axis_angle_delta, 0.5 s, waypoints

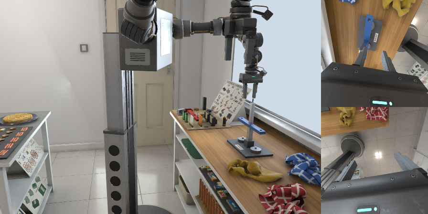R 460 -421 557, 0 0 -100, 48 -88 0, 110. L 561 134 319, 1 0 -100, -92 -40 -1, 41. Base. Camera 420 -1325 629, -22 94 -26, 97 23 0

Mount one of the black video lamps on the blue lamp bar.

right position: 0.0 0.0 0.0; rotation: -0.81 -0.59 0.02 0.1
left position: -10.3 6.1 2.4; rotation: 0.05 1.00 -0.04 0.6; gripper: 3.7
base: 0.0 0.0 0.0
